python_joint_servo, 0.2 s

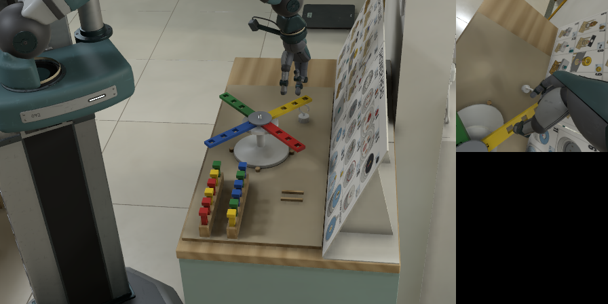R joints -83 56 76 38 -41, 143 590 129, 35 -36 -87, -43 76 -49, 42, tips 16 5 125, 15 81 125, 7 43 74. Torso joints 734. Base. Camera 1473 -173 1061, -74 32 -59, 44 90 -6
arm.servo_j([-1.448, 0.975, 1.332, 0.659, -0.708])
arm.gripper.move(0.042)
arm.move_thumb(0.016, 0.005, 0.125)
arm.move_index(0.015, 0.081, 0.125)
arm.move_middle(0.007, 0.043, 0.074)
torso.move(0.734)
base.move(0.000, 0.000, 0.000)

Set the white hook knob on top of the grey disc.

arm.servo_j([-1.488, 1.180, 0.952, 0.959, -0.894])
arm.gripper.move(0.028)
arm.move_thumb(0.016, 0.016, 0.125)
arm.move_index(0.015, 0.069, 0.125)
arm.move_middle(0.007, 0.044, 0.073)
